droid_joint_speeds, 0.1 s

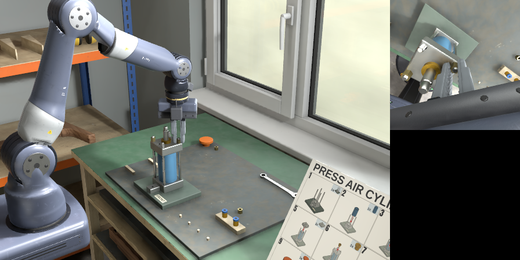R joints 0 30 87 0 63 129, 501 0 194, 0 0 -100, 78 -63 0, 12. Torso joints 471. Base. Camera -233 -1166 826, 52 76 -40, 82 -57 -2

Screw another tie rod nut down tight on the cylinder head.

[0.00, 0.00, 0.00, 0.01, 0.00, 0.78, 1.00, 0.000, 0.000, 0.000, 0.00]
